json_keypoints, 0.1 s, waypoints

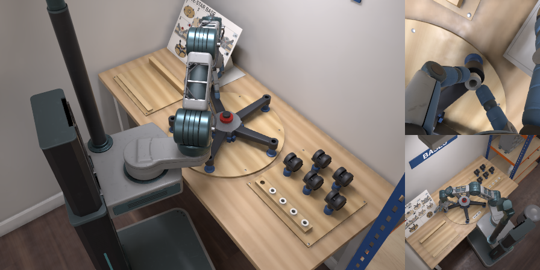R 459 351 98, -3 2 -100, 99 -13 -3, 19, tips 0 -18 158, 108 0 150, 0 20 157, -108 0 150. Base. Camera -83 -820 1130, 27 63 -73, 91 -41 -1
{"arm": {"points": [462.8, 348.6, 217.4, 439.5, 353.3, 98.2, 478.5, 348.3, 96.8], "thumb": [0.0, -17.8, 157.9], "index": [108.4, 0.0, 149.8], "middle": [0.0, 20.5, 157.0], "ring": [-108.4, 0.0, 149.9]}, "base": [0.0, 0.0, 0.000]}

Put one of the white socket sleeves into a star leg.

{"arm": {"points": [461.8, 349.1, 211.4, 447.2, 352.5, 91.8, 470.2, 349.6, 91.1], "thumb": [0.0, -13.8, 156.3], "index": [107.8, 0.0, 150.3], "middle": [0.0, 13.9, 153.9], "ring": [-108.0, 0.0, 150.4]}, "base": [-0.4, 0.0, 0.000]}
